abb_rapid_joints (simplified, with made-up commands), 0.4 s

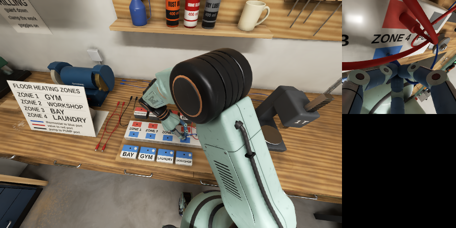R joints -43 38 100 -22 80 158, 313 186 105, -24 -66 -71, -12 -71 70, 0, tips 0 -10 147, 6 2 144, -7 1 144. Torso joints 313. Base. Camera 41 219 675, 57 7 -82, 13 -99 0
MoveAbsJ [-42.6,38.4,100.3,-21.9,80.4,158.3], v10, fine, tool0;
g_MoveTo 0.2;
Set_thumb [0.0,-10.0,146.9];
Set_index [6.3,2.4,144.2];
Set_middle [-7.5,1.3,144.3];
Set_torso [312.8];
Set_base [0.0,0.0,0.0];

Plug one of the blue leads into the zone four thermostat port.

MoveAbsJ [-42.6,39.3,100.2,-21.9,79.5,158.5], v20, fine, tool0;
g_MoveTo 0.0;
Set_thumb [0.0,-7.9,146.0];
Set_index [-5.6,-2.5,136.5];
Set_middle [4.8,-2.3,137.2];
Set_base [0.0,0.2,0.0];
